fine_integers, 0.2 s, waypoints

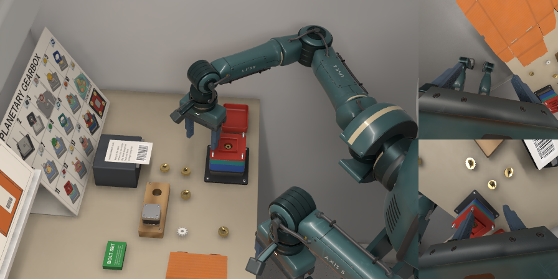R 268 -567 112, 0 0 -100, 41 -91 0, 64. L 410 -73 247, 0 0 -100, 0 -100 0, 110. Base. Camera 877 372 1268, -39 -58 -72, -84 54 2
26843,-56657,11154,30683,6568,-21,6407,40985,-7331,24686,31414,10,-24,11000,0,0,0

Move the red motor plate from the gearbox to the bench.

22642,-54640,11154,29082,11946,-102,6407,40989,-7328,24647,31415,15,-11,11000,4,-9,1
